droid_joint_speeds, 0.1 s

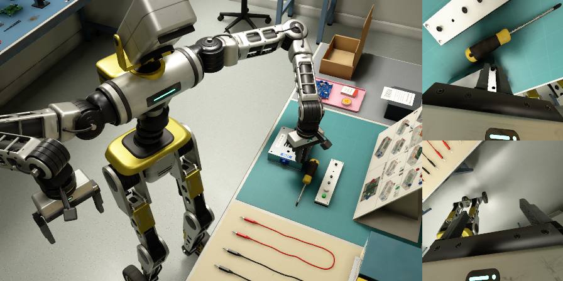R joints 10 111 12 112 118 -102 25, 310 -394 1199, 0 0 -100, 0 -100 0, 110. L joints 89 76 -110 113 81 -70 21, 364 352 908, 0 -1 -100, -31 -95 1, 15. Torso joints 473. Base. Camera 936 -515 2005, -54 45 -71, 65 76 -2

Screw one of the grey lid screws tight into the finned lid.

[0.00, -0.01, 0.00, 0.00, 0.00, 0.00, 0.00, 0.00, -0.13, -0.01, 0.18, 0.01, -0.02, -0.12, 2.25, 0.86, 0.000, 0.000, 0.000, 0.00]
